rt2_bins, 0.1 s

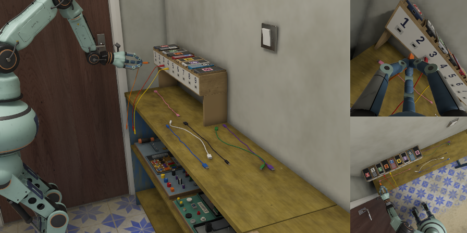R 645 221 951, 96 -3 -29, 4 -97 24, 0, tips 0 -6 148, 4 4 147, -7 5 146. Base. Camera -38 -1736 1460, 38 85 -37, 90 -43 -5

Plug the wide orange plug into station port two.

0 135 127 125 128 128 128 244 128 128 128 128 128 128 128 128 128 128 128 128
